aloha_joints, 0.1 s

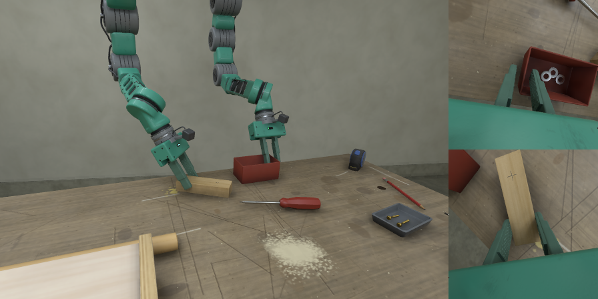R joints 22 -46 26 103 46 -76 145, 322 -266 958, 44 23 -87, 46 -89 0, 43. L joints -31 -18 26 82 19 -70 -160, 436 -21 974, 43 -25 -87, -50 -87 0, 26. Torso joints 549. Base. Camera 790 -676 1281, -61 72 -34, 75 66 2
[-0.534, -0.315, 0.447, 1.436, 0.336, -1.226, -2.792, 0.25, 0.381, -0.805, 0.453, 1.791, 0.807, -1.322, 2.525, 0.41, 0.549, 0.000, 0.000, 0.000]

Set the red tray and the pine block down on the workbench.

[-0.534, -0.315, 0.447, 1.437, 0.336, -1.226, -2.792, 0.25, 0.382, -0.805, 0.453, 1.792, 0.809, -1.322, 2.523, 0.64, 0.549, 0.000, 0.000, 0.000]
